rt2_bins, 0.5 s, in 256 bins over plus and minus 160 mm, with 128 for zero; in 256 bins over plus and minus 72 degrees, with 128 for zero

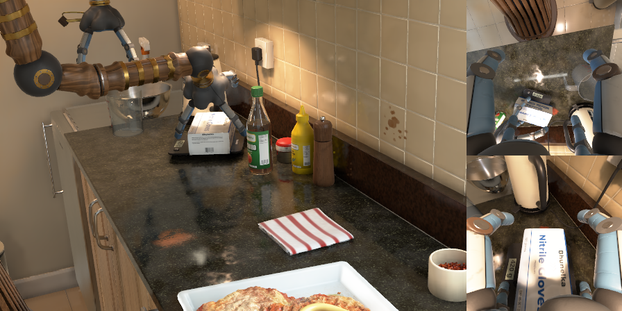R 686 63 128, 34 69 -64, 44 -72 -54, 195, tips 0 -90 178, 97 0 179, 0 137 163, -137 0 163. L 409 173 263, -2 -9 -100, -58 81 -6, 195, tips 0 110 179, 110 0 179, 0 -110 179, -110 0 179. Camera 45 -1793 674, 33 88 -34, 93 -37 -6

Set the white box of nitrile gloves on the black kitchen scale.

0 86 83 181 128 128 128 0 128 128 128 128 128 128 128 128 128 128 128 128 128 128 128 128 128 128 0 128 128 128 128 128 128 128 128 128 128 128 128
